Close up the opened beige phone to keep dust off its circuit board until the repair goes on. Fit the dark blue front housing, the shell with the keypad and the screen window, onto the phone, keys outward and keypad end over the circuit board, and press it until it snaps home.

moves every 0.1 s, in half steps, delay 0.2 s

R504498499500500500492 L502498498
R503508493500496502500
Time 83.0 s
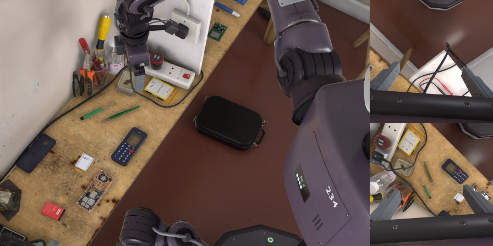C560 R494780447500600500525500403110e562690469 L502801331500600500525500403110e579776295

R504522485498488502484e489496496
R503540477496478503500e488502498
R502556469497470505492
R503566465497468507500 L504500499
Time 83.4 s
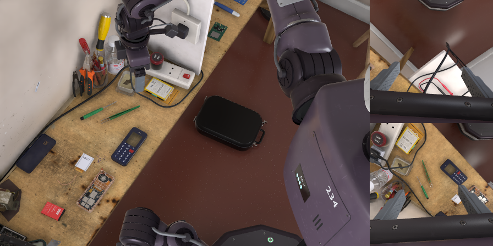C560 R494783445500600499531499405094e561689468 L502801331500600500525500403110e579776295

R503568465497466507492
R503566465497466507500
R503566463495466507492
R503568463495466507500
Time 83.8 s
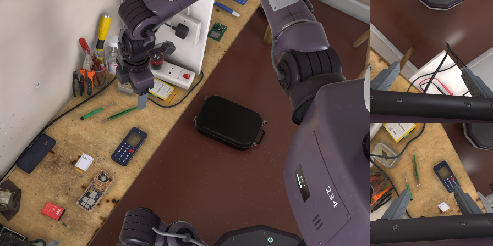C560 R494798438496600496554498416078e558697469 L502801331500600500525500403110e580776295

R503568465497466507500
R503566465497466507500
R503566463497466507500
R503556467497472507500
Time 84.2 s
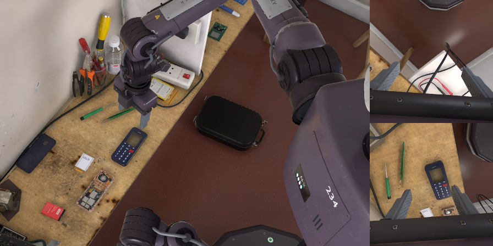C560 R494814430494599491574499433070e558713469 L502801331500600500525500403110e580776295

R502540475497480505500
R502522488498488502500
hold
hold
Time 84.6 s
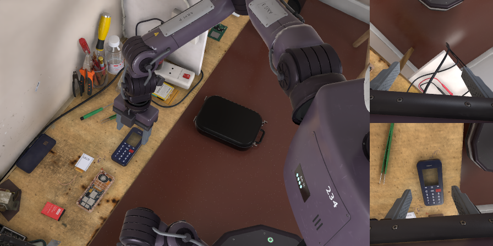C560 R494825424493599487585500448070e558725467 L502801331500600500525500403110e580776295

R502498500500500500500
hold
hold
R501506494
R496520486
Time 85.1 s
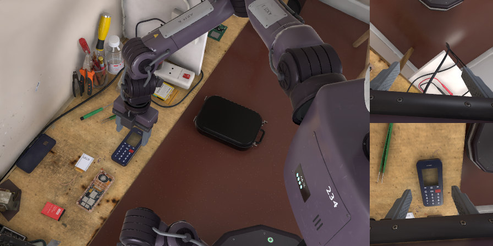C560 R494826424493599487586500449070e558727467 L502801331500600500525500403110e580776295

R494530485
R494534489
R497530490
R501526496
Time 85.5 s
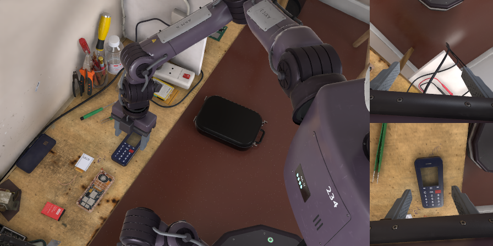C560 R493830422493599487586500449070e557732465 L502801331500600500525500403110e580776295

R504516499
R504506499
hold
R502498498500500502495
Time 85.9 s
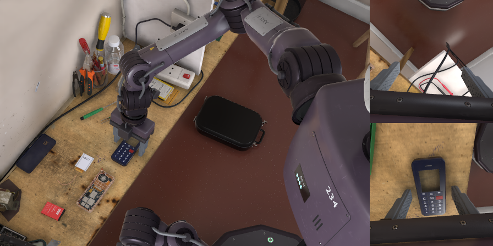C560 R492836421493599487586500449070e557736463 L502801331500600500525500403110e580776295

hold
hold
hold
R502498500500500500495
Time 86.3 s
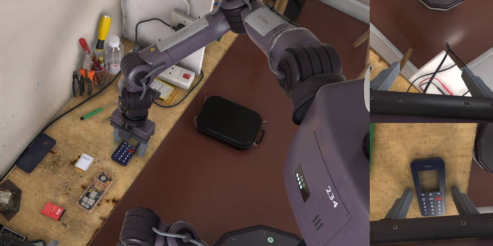C560 R492836421492599487586500449070e557736463 L502801331500600500525500403110e580776295

hold
R502498500500500500495
hold
R502498500502500500495
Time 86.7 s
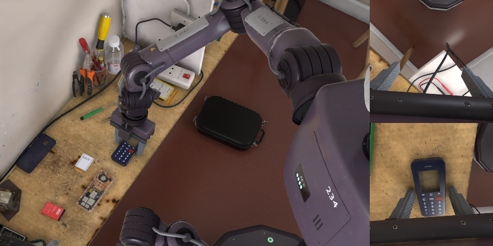C560 R492836421492599487586500449060e557736463 L502801331500600500525500403110e580776295

hold
R504498497500500500495
hold
R502498500500500500495
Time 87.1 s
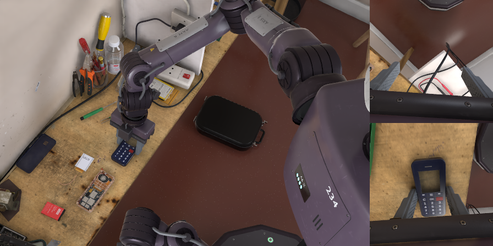C560 R492836421492599487586500449050e557737463 L502801331500600500525500403110e580776295

R502498500
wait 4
R504496497
hold
hold
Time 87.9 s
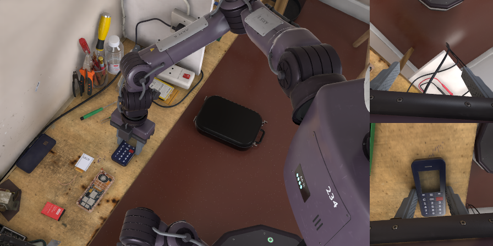C560 R492836421492599487586500449049e557737463 L502801331500600500525500403110e580776295

R502494500
R502482500
R501468496
R493460483500500502500
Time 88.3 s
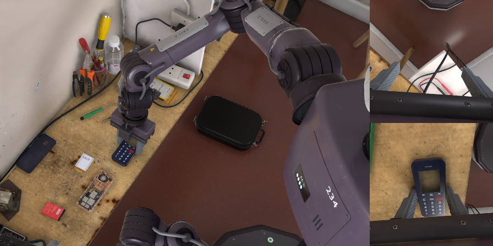C560 R493836421492599487586500449049e557736463 L502801331500600500525500403110e580776295

R483460468
R471476444501500504500
R458496421501500506500
R453506412503500508500
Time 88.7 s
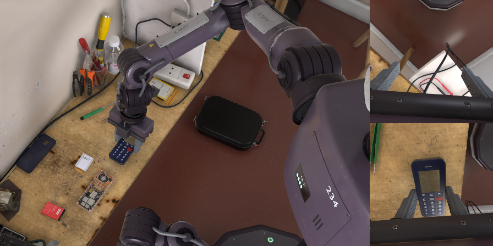C560 R491828417491599487586501449049e556735463 L502801331500600500525500403110e580776295

R453504412503500508500
R457504417501500506500
R461504427501500506500
R472502446501500506500
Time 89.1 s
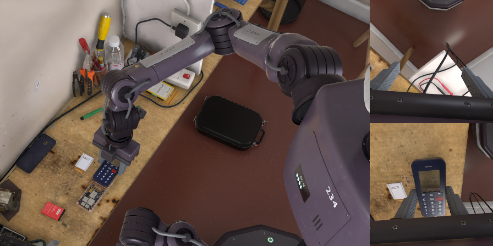C560 R481829399487598489586506449049e548747452 L502801331500600500525500403110e579776295

R483500464
R493498483500500502500
R499498494
hold
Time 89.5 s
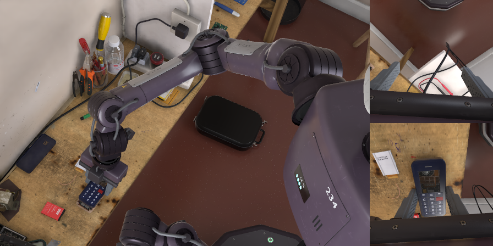C560 R473830387484598489586509449049e541753442 L502801331500600500525500403110e580776295

hold
R502506500
R500514500
R500514500
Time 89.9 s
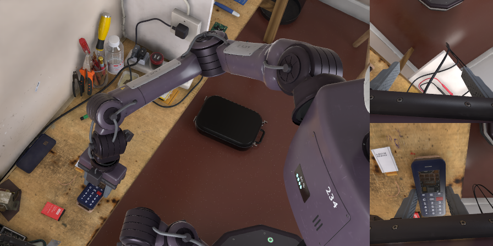C560 R473830386483598489586509449049e541753442 L502801331500600500525500403110e580776295

R500510500
R500504498
R496500499
R496500499500500498500
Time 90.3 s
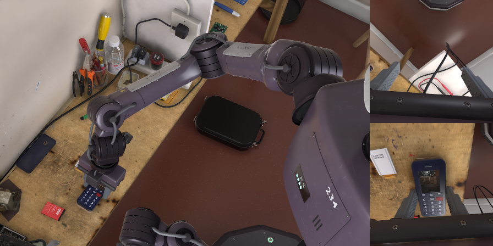C560 R473833387484598489586509449049e541754441 L502801331500600500525500403110e580776295

R498502498499500492500
R500502498498500488500
R502502498498500488500
R502504500
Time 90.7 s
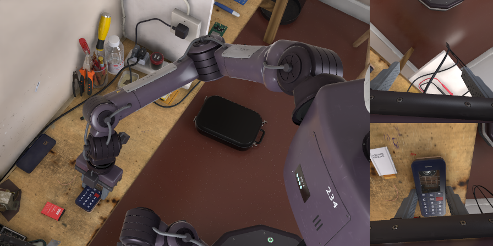C560 R472834386488599488586505449049e540754440 L502801331500600500525500403110e580776295

R504506499500500498500
R504508499
R502508498
hold
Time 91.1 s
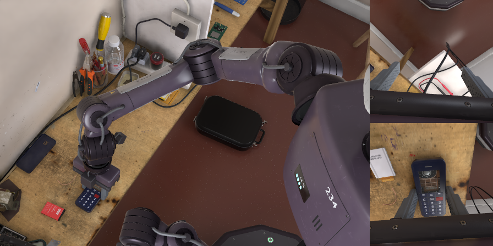C560 R472835387492599488586501449049e538754437 L502801331500600500525500403110e580776295

R502510500
R502504500
R502498500
R504492499
R504486499
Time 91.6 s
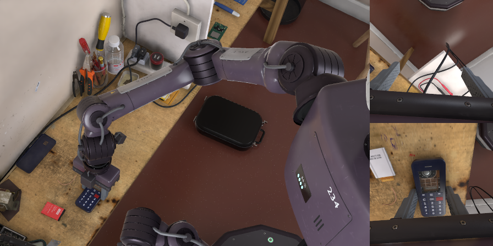C560 R471835386492599488586501449049e537754437 L502801331500600500525500403110e579776295

hold
hold
hold
hold
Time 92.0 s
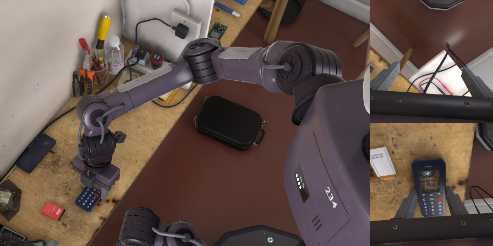C560 R472833386492599488586501449049e537754437 L502801331500600500525500403110e579776295

R502504500
R504508499500500500521
R506506499
hold
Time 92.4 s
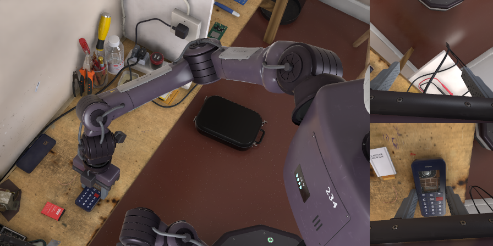C560 R471834387492599488586501449049e537754437 L502801331500600500525500403110e580776295

hold
hold
hold
R502494498
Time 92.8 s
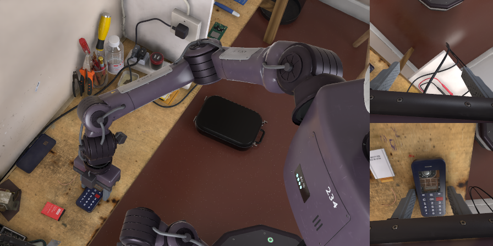C560 R472835387492599488586501449063e538754437 L502801331500600500525500403110e580776295

R502480498
R502462500
R502438502e484470516
R504420501e474448528
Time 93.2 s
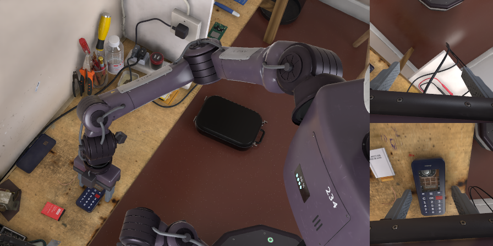C560 R472833386492599488586501449070e538754437 L502801331500600500525500403110e580776295

R505412505e472436530
R507416505e476436528
R507434505e481448519
R507456503e487466510
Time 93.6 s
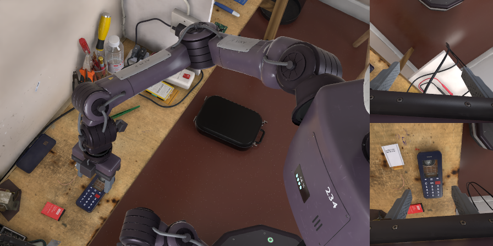C560 R472818387491599488586501449070e534744443 L502801331500600500525500403110e579776295

R504478501e492482503
R502492500
hold
hold
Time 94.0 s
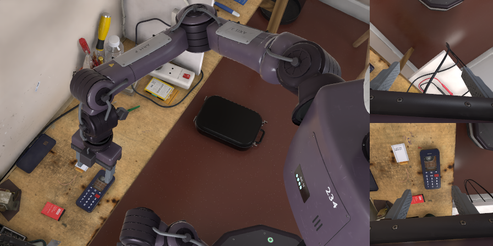C560 R473808388492599488586501449070e531736447 L502801331500600500525500403110e579776295

hold
hold
hold
hold
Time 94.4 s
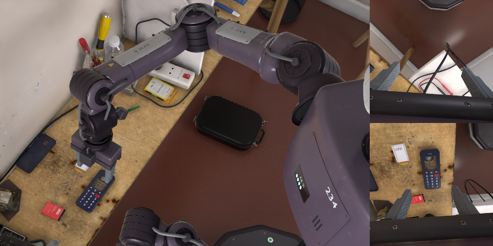C560 R473808388492599488586501449070e531736447 L502801331500600500525500403110e579776295

hold
hold
hold
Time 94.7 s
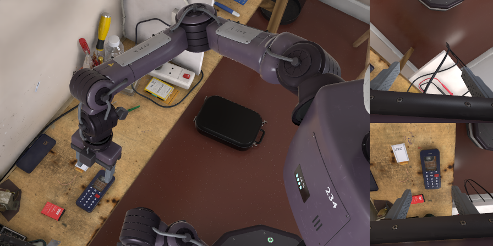C560 R473808388492599488586501449070e531736447 L502801331500600500525500403110e579776295

hold
hold
hold
hold
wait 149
done
